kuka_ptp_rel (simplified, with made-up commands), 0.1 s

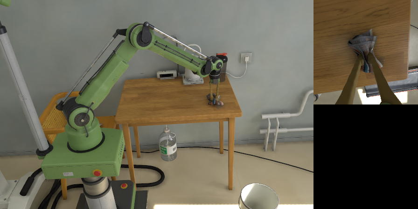R joints 61 51 127 1 89 -61, 467 -750 775, 0 -1 -100, 0 -100 1, 10. Torso joints 173. Camera -1127 -501 1757, 85 7 -53, 3 -100 -9

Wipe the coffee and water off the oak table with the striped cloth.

PTP_REL {A1 0.16, A2 -1.03, A3 1.11, A4 0.01, A5 0.01, A6 -0.16}
GRIP(5.5)
